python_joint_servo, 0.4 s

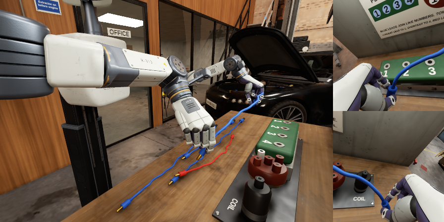R joints 90 45 -98 118 50 -96 127, 543 -195 986, 15 13 -98, 65 -76 0, 4, tips 15 33 124, 16 59 124, 7 46 62, -10 44 56, -22 42 51. L joints 60 36 -40 77 46 -74 35, 716 271 1003, 3 -20 -98, -99 -14 0, 1, tips 17 -36 123, 17 -60 124, 6 -45 63, -10 -43 56, -22 -42 51. Torso joints 716. Base. Camera 582 -568 1202, -34 89 -30, 94 35 -3
right.servo_j([1.573, 0.777, -1.709, 2.060, 0.870, -1.670, 2.220])
right.gripper.move(0.004)
right.move_thumb(0.015, 0.033, 0.124)
right.move_index(0.016, 0.059, 0.124)
right.move_middle(0.007, 0.046, 0.062)
right.move_ring(-0.010, 0.044, 0.056)
right.move_little(-0.022, 0.042, 0.051)
left.servo_j([1.039, 0.628, -0.701, 1.339, 0.808, -1.293, 0.608])
left.gripper.move(0.001)
left.move_thumb(0.017, -0.036, 0.123)
left.move_index(0.017, -0.060, 0.124)
left.move_middle(0.006, -0.045, 0.063)
left.move_ring(-0.010, -0.043, 0.056)
left.move_little(-0.022, -0.042, 0.051)
torso.move(0.716)
base.move(0.000, 0.000, 0.000)

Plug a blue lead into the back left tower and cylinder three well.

right.servo_j([1.527, 0.682, -1.684, 1.917, 0.690, -1.506, 2.420])
right.gripper.move(0.000)
right.move_thumb(0.017, 0.046, 0.120)
right.move_index(0.018, 0.047, 0.120)
right.move_ring(-0.010, 0.043, 0.056)
left.servo_j([1.023, 0.546, -0.610, 1.215, 0.920, -1.138, 0.680])
left.gripper.move(0.000)
left.move_thumb(0.020, -0.060, 0.112)
left.move_index(0.020, -0.034, 0.112)
left.move_ring(-0.010, -0.043, 0.055)
left.move_little(-0.021, -0.041, 0.052)
